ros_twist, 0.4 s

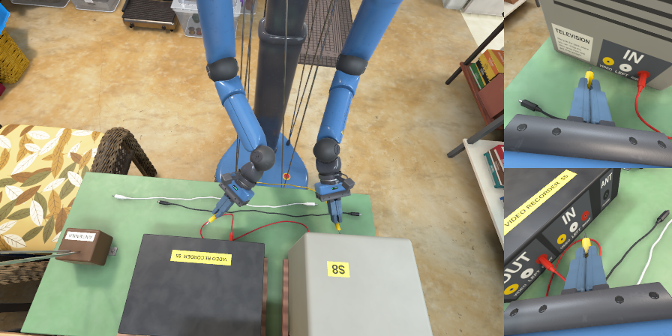R 520 -185 85, 56 -56 -61, -70 -71 2, 5. L 519 190 79, 76 25 -60, 26 -96 -8, 5. Base. Camera 769 -111 872, -46 3 -89, -3 100 5

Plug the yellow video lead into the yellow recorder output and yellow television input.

right_twist: {linear: {x: 0.029, y: 0.124, z: -0.019}, angular: {x: 0.03, y: 0.00, z: 0.72}}
right_gripper: {position: 0.000}
left_twist: {linear: {x: 0.038, y: -0.013, z: -0.021}, angular: {x: 0.07, y: -0.03, z: -0.37}}
left_gripper: {position: 0.000}
cmd_vel: {linear: {x: 0.000, y: 0.000}, angular: {z: 0.000}}
